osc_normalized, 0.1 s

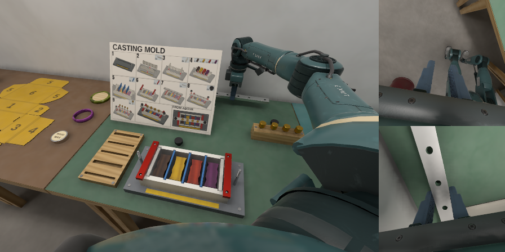R 530 -548 49, -1 0 -100, -69 73 1, 27. L 326 311 238, -1 -1 -100, 1 -100 1, 27. Base. Camera 99 -44 465, 61 -39 -69, -53 -85 0

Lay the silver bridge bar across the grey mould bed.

[-0.125, -0.033, 0.069, -0.004, -0.001, 0.000, 1.00, 0.000, 0.000, 0.000, 0.000, 0.000, 0.000, 0.51, 0.000, 0.000, 0.000]
